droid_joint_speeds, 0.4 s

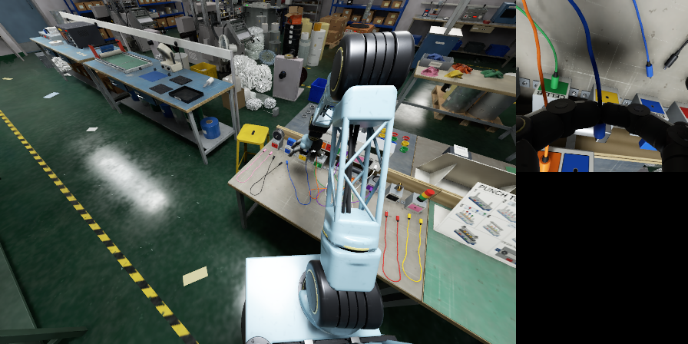R joints 4 36 -8 106 10 24 -85, 765 -133 175, 26 -6 -97, 40 92 5, 0, tips 0 -14 158, 30 95 176, 0 8 160, -30 95 176. Torso joints 544. Base. Camera 17 200 902, 65 -3 -76, -5 -100 0

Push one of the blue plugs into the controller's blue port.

[-0.07, 0.12, -0.19, -0.25, 0.03, 0.14, 0.33, 1.00, 0.000, 0.000, 0.000, 0.000, 0.000, 0.000, 0.000, 0.000, 0.000, 0.000, 0.000, 0.000, 0.000, 0.000, 0.000, 0.000]
